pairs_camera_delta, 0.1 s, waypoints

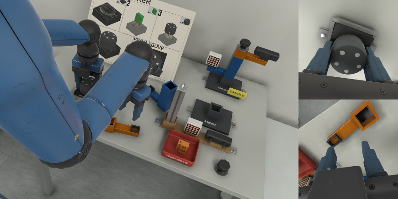R -64 36 848, -17 68 72, -77 -55 34, 50. L -220 -49 950, -16 68 71, 97 24 -1, 58. Base. Camera 1529, 17 -68 -71

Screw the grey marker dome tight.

R: position x=+0 y=+0 z=+0 rotation rx=+0.1 ry=-0.1 rz=-0.1 | L: position x=+0 y=+0 z=+0 rotation rx=-4.6 ry=+18.6 rz=+19.4 grip=-9 | base forward=+0 left=+0 turn_left=+0.0
